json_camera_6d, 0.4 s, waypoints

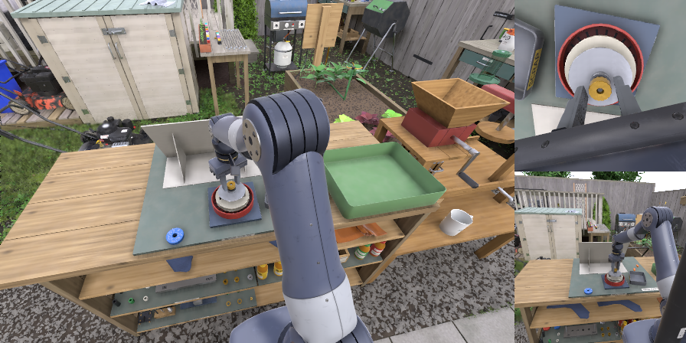R -89 41 766, 0 71 70, -79 43 -43, 39. Base. Camera 690, 0 -72 -70
{"arm": {"position": [-0.089, 0.041, 0.766], "rotation": [0.608, 0.556, -0.567, -0.794, 0.427, -0.433], "gripper": 0.039}, "base": [0.000, 0.000, 0.000]}

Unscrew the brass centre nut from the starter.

{"arm": {"position": [-0.089, 0.041, 0.766], "rotation": [0.606, 0.557, -0.567, -0.795, 0.423, -0.434], "gripper": 0.000}, "base": [0.000, 0.000, 0.000]}
